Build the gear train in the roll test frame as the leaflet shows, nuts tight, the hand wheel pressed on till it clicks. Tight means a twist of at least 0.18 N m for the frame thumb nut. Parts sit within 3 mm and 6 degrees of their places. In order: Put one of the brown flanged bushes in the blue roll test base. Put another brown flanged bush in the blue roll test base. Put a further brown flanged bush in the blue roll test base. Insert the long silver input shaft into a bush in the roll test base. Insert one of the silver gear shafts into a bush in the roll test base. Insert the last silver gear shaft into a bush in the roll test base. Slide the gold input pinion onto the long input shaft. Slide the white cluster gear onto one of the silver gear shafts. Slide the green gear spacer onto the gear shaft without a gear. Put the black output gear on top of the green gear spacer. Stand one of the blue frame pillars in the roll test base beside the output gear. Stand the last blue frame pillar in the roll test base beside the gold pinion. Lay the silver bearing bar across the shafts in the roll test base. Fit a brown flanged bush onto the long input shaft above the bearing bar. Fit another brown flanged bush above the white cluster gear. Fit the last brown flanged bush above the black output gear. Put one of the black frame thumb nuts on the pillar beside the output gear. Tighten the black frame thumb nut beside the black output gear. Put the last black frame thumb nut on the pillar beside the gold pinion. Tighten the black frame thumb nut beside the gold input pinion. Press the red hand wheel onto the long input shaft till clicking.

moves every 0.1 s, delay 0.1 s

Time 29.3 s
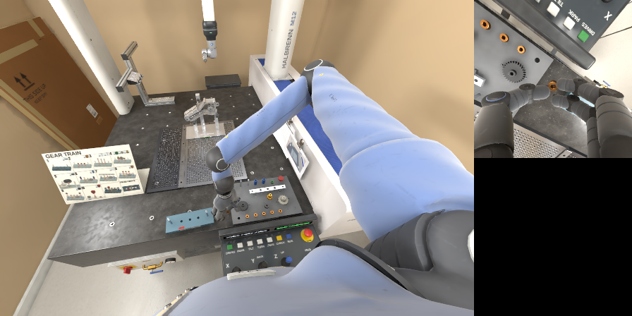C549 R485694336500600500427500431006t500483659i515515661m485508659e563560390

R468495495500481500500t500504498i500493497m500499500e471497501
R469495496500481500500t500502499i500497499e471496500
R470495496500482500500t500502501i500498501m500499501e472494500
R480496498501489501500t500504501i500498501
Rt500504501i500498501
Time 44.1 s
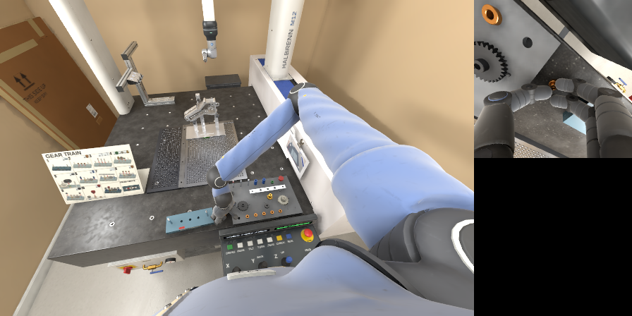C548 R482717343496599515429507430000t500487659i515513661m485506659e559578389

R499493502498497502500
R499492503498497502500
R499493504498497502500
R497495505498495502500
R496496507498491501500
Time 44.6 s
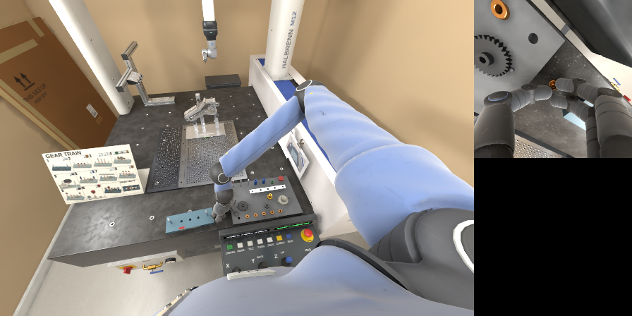C548 R481715344492599512432503427000t500487659i515513661m485506659e565575389

R495497511498487501500e511489500
R493497514498484501500e511489500
R492497516498482501500e512490500
R492498516498482501500
R492498515499484501500
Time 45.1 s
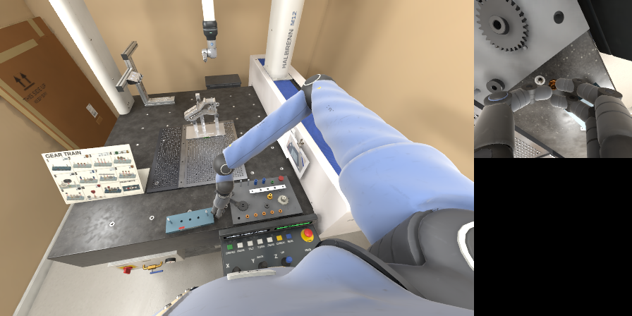C549 R478714351489599506452499412000t500487659i515513661m485506659e570570389

R491497515499486502500
R487497516499489503500
R483498519500493503500
R479499519500496503500e495498501
R477499519501497503500i500495497
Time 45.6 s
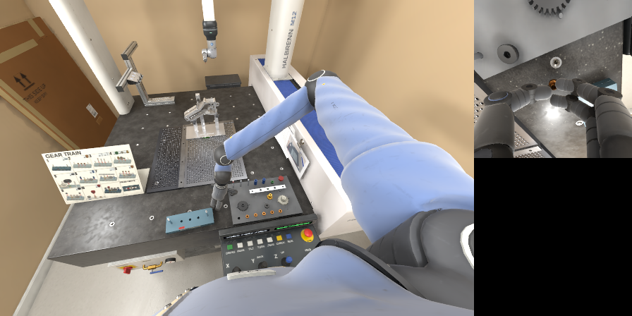C549 R472713360484599501473496404000t500487659i515513661m485506659e571568389

R475499517501497504500
R474499512500497505500
R475499507500497509500
R475498503500497513500
R475499499499498515500e523518494
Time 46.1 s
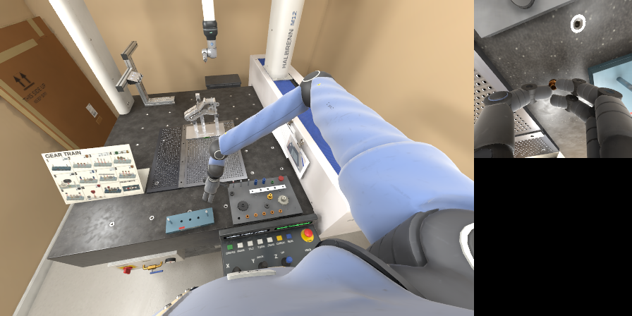C549 R459713368476597499480494402000t500487659i515513661m485506659e568569389

R473499496499498516500e521518494
R471499494500497517500
R471499494500497517500
R474500494500498517500
R477500494500498516500
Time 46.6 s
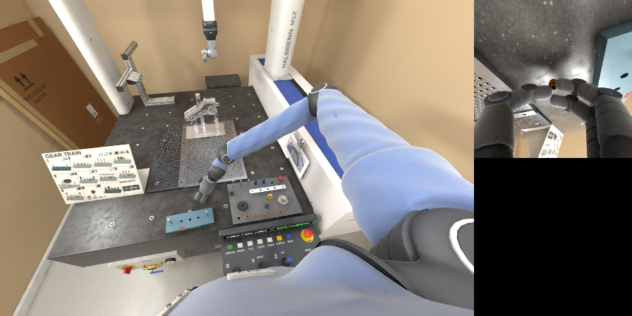C549 R444713367451587496487489401000t500487659i515513661m485506659e577579386

R480500495500498516500
R480500495499499516500e513526490
R482501494498499515500e512525490
R485501495499499514500
R489500496500500511500
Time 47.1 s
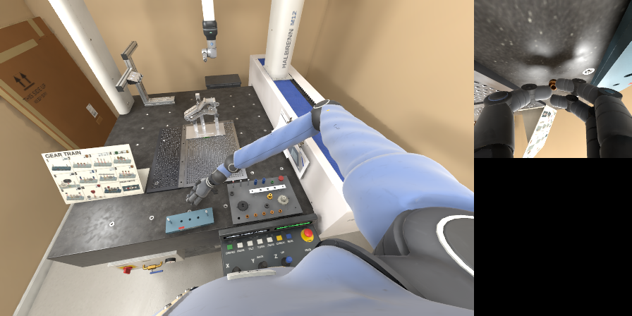C549 R432713365430571493494484401000t500487659i515513661m485506659e583592381

R494500498500500508500
R496499498500500505500
hold
hold
hold
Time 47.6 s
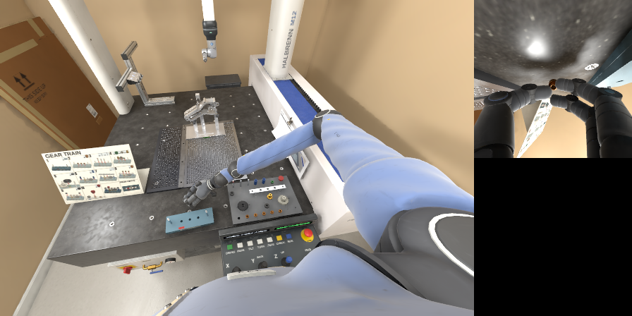C549 R429714365422562493496484401000t500487659i515513661m485506659e586599378

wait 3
R499499498
hold
R499499498
hold
hold
R499499499499500501500
R500500499499500505500
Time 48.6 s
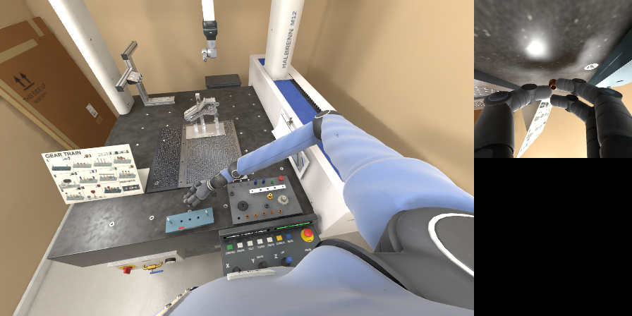C549 R429714364421561493496484401000t500487659i515513661m485506659e586599378

R500502499499500508500
R501503499500500506500
R501502499
R500502499500500501500
R500501499
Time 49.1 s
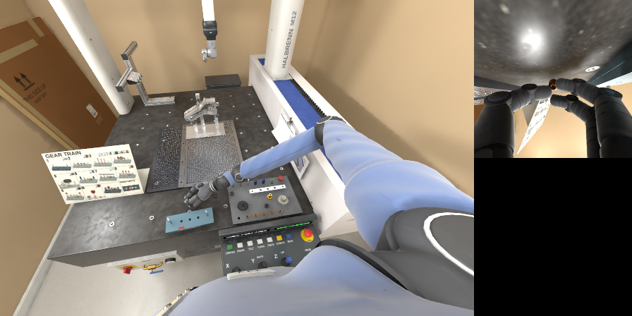C549 R429715364417555492498482402000t500487659i515513661m485506659e588604376

R501500499
R502500499
R502500499
R502500499
R501500499
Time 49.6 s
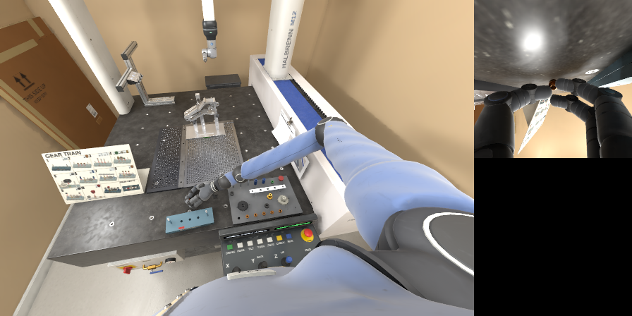C549 R430716365416554492498482402000t500487659i515513661m485506659e589604375

R501500499
R501500499
R501501499
hold
hold
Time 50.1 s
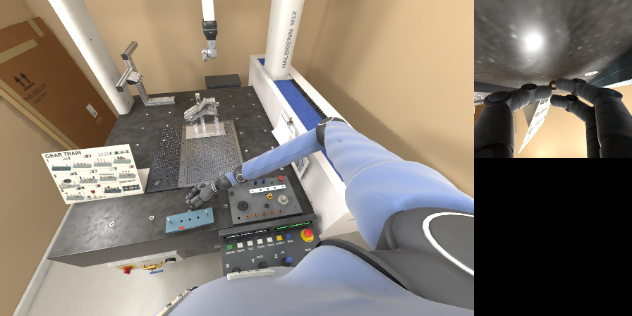C548 R431716365416554492498482402000t500487659i515513660m485506659e590604375

R499499499
hold
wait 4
Rt500501499i500497498
Rt500501500i500499500
Rt500499500i500501500m500502500
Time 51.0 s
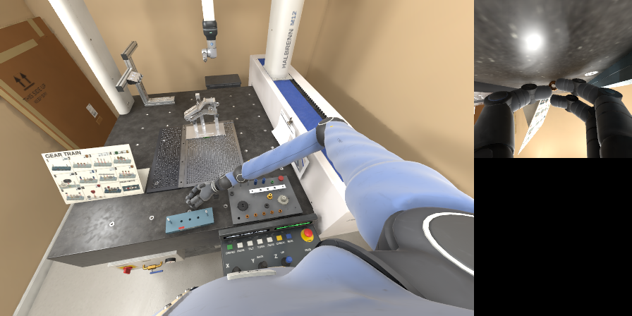C548 R431716365416554492498482402000t500486659i515513660m485506659e590604375

Rt500497500i500503500m500503500
Rt500495500i500505500m500505500
Rt500493500i500508500m500511501
Rt500491500i500508500m500514501
Rt500494500m500511501
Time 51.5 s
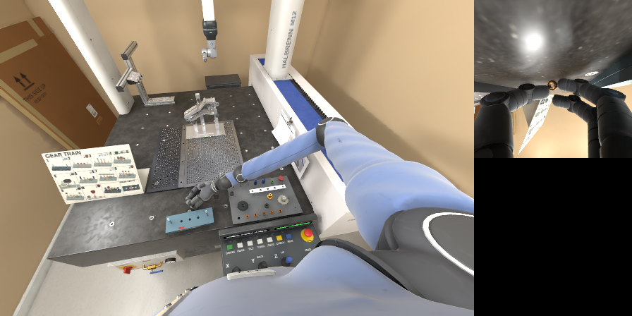C549 R431716365416554492498482402011t500482659i515518660m485511659e590604375

hold
hold
hold
hold
R500497499500500499500
R500494499500500498500
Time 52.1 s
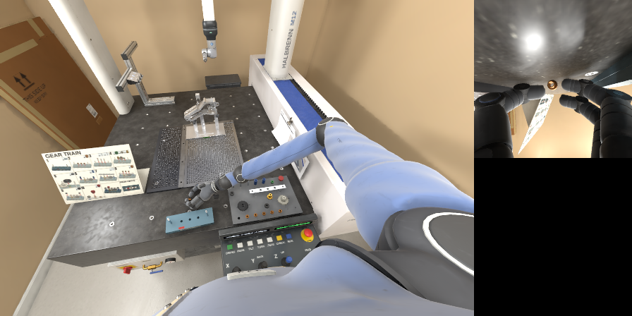C549 R431716365416554492498482402025t500475659i515523660m485522660e590604375

R499491498501500495500
R498491498501500492500
R496492498501500488500
R496495498502500485500
R497497498502500482500
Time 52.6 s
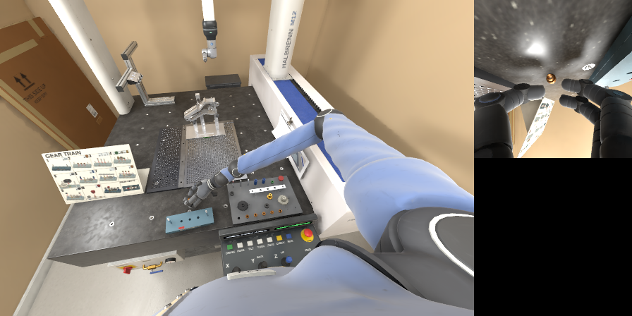C549 R430713364425565493495484401025t500475659i515523660m485522660e587598378

R497498499502500481500e461468518
R497497499502500481500
R496497499502500481500
R496498498502500481500
R496498499502500480500
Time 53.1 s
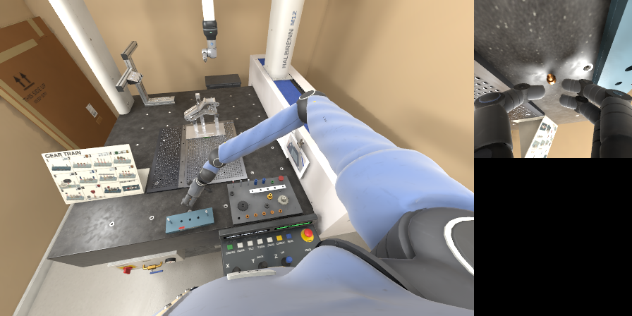C549 R430713364448586495491489401025t500476659i515523660m485522660e568584386

R497498499502500480500e439475506
R496498499502500480500
R496499498502500481500
R496499498502500481500
R496499499502500480500
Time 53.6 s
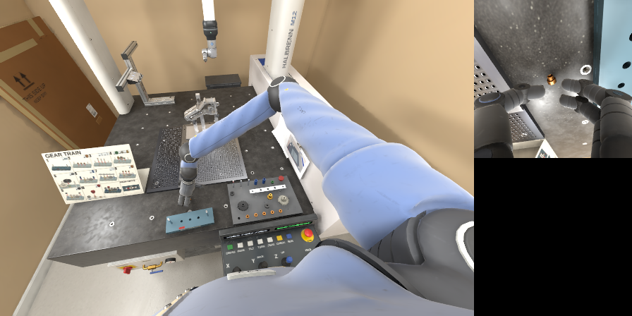C549 R429713364479598498488495401025t500476659i515523660m485522660e540573389

R495499499502500480500e432487488
R495499499503500481500
R496499498502500484500
R497500497502500486500
R499499499502500490500
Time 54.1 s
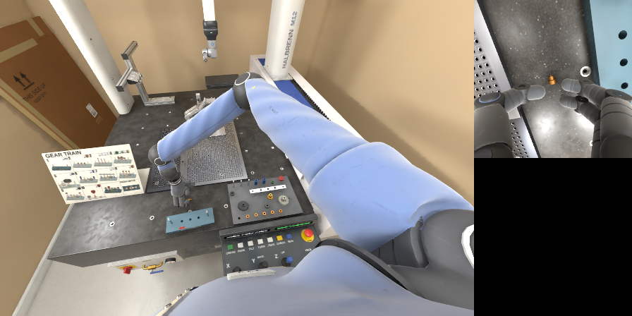C548 R429713364509600500488502401025t500475659i515523660m485522660e510567384

R498499498501500493500
R499499499
hold
hold
hold
hold
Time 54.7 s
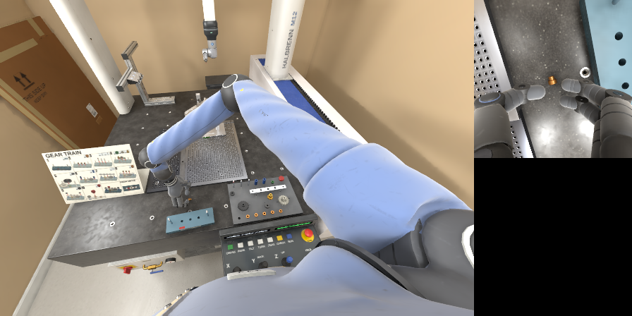C549 R428713364517598502488504401025t500475659i515523660m485522660e500567380

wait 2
R500500499500496499500
R500502499500493498500
R500503498501492498500
R500504498501492498500
R500504498501494498500
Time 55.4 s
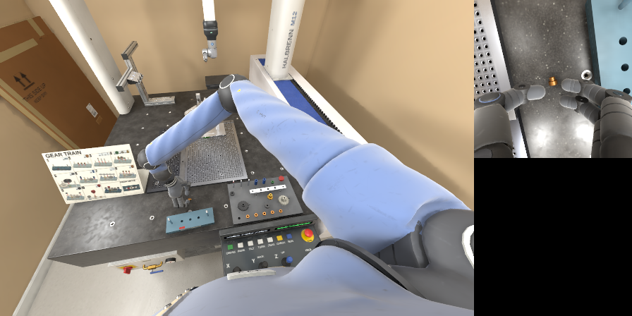C549 R429714364519598503496504400025t500475659i515523660m485522660e498567379

R500505498500496499500
R500507499
R500507500
R500504499
hold
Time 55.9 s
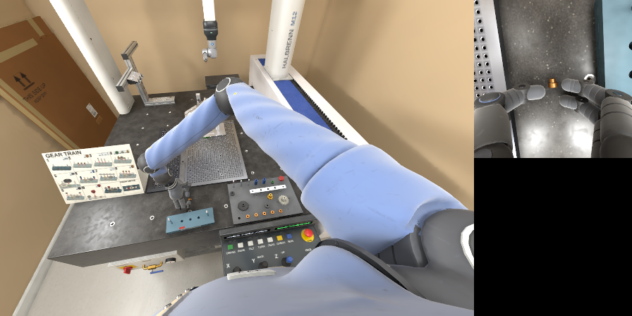C548 R429718364520598505503504400025t500475659i515523660m485522660e496569378

hold
Rt500507500i500495500m500496501
R499499499
Rt500506500i500494500m500495500
Rt500503500i500494500m500494500
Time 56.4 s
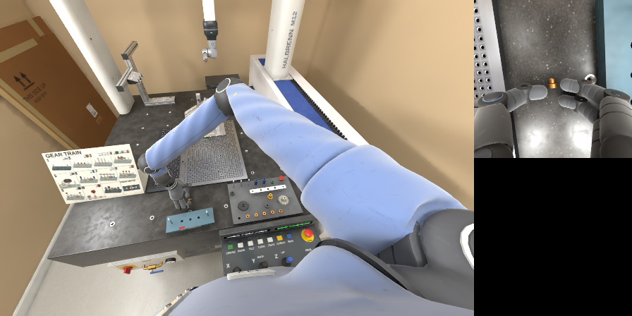C548 R429718364520598505503504400017t500480659i515520661m485520661e496569378

Rt500502500i500494500m500494500
Rt500503500i500494500m500495500
Rt500499499i500499499m500494499
Rm500494500
Rm500495500
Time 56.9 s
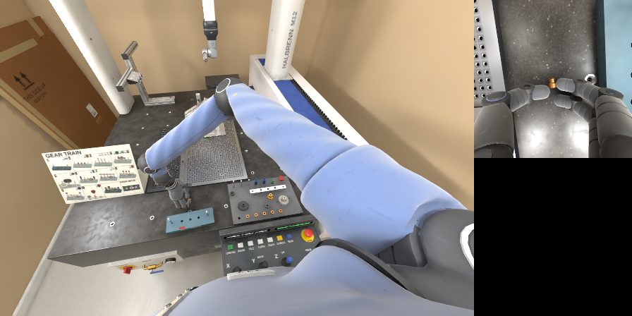C549 R429718364520598505503504400008t500483660i515515661m485512660e495569378

Rt500502499i500497499m500500499
Rt500505499i500496499m500500499
Rt500506498i500495498m500500498
hold
Ri500493497m500499499
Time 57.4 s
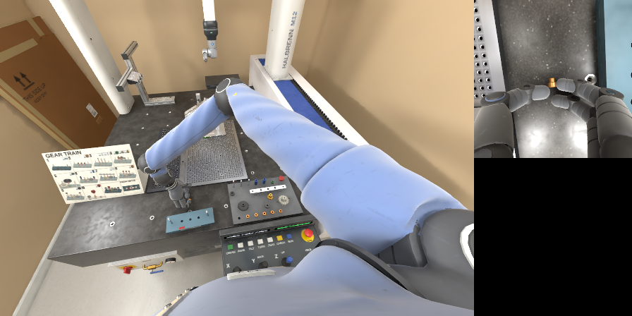C549 R429718364520598505503504400006t500483659i515515661m485509659e495569378

hold
hold
R500495499500500502500
R500492499500500504500
R501493499499500506500
R501496498498501508500
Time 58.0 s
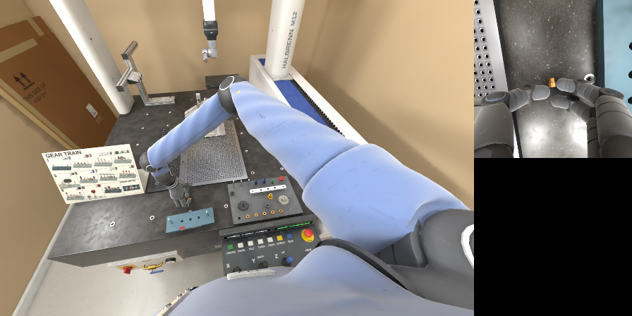C548 R429716364516599505503504400006t500483659i515515661m485508658e498568379

R501496500497501512500e540498515
R501496499496501516500
R502496499495501518500
R503496499495501519500
R502496499495501520500
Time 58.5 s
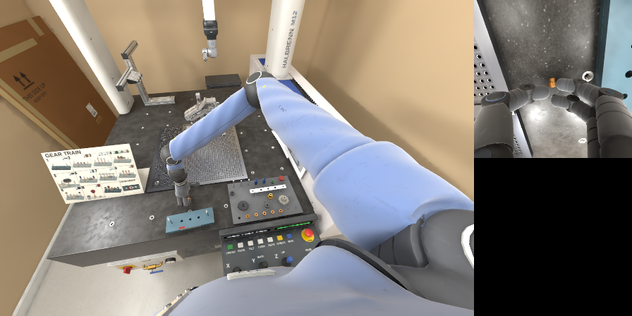C549 R429714364491600499501499400005t500483659i515514661m485508658e520568386

R501497499495502520500
R501498500496502519500e563520502
R502498499496501519500
R502498499496501520500
R502499499496502521500
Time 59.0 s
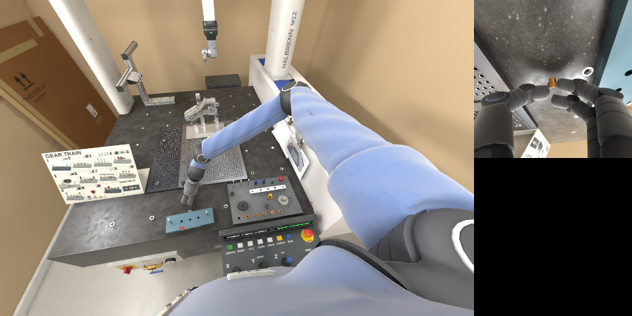C549 R429714364459591492500492400005t500483659i515514661m485508658e551577389

R502499500497502521500e555528489
R502499499497502520500
R501500499496501519500
R502500499497501518500
R502500500497501517500
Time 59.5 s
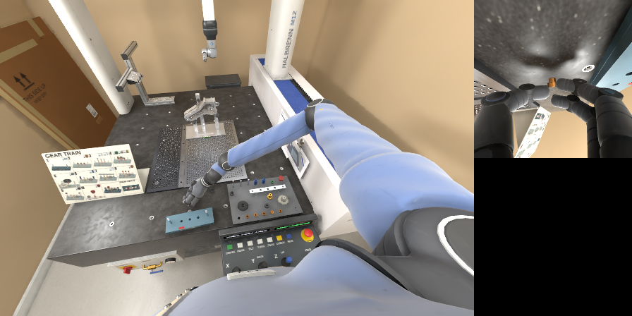C549 R429713364431572489501486401005t500483659i515514661m485508658e576590383

R501500500497501516500
R501500499498501513500
R500500499499501509500
R500500499499501505500
hold
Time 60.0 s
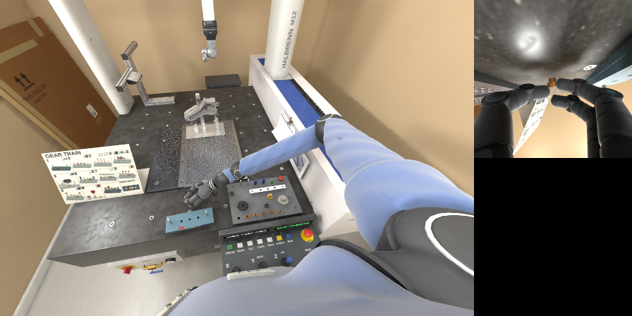C549 R429713364418555488503483402005t500483659i515514661m485508658e588602376

hold
hold
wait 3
R499500499
R499501499
R499501499
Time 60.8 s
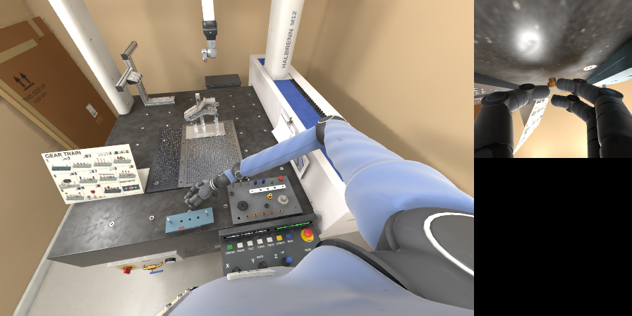C549 R429714364417555488503482402005t500483659i515514661m485508658e589603376

R499501499
hold
R500501499
R500501499
hold
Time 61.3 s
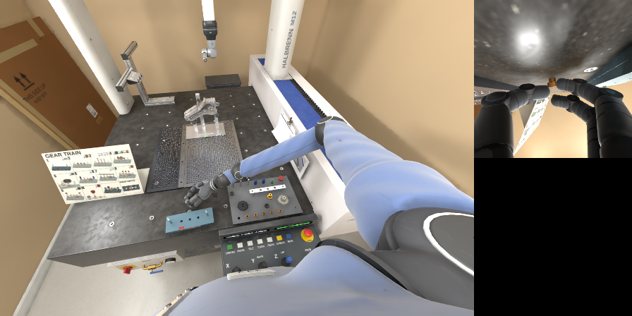C549 R429715364417554488503482402005t500483659i515514661m485508658e589604375

R499500499
hold
hold
hold
Rt500502499i500497499
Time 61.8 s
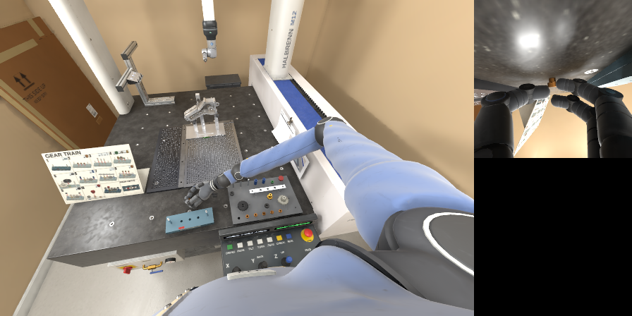C549 R429715364417554488503482402005t500483659i515514661m485508658e589604375

Rt500500499i500499500
Rt500498500i500502500m500502500
Rt500497500i500503500m500503500
Rt500496500i500505500m500505500
Rt500492500i500508500m500512501
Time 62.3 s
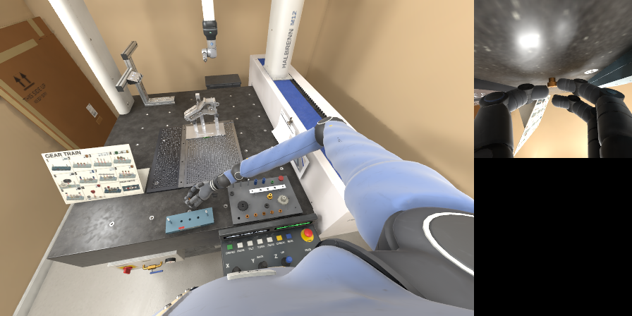C549 R429715364417555488503482402010t500481659i515516661m485510658e589604375

Rt500495499m500512501
Ri500504499m500509501
hold
Rm500502501
R500497499
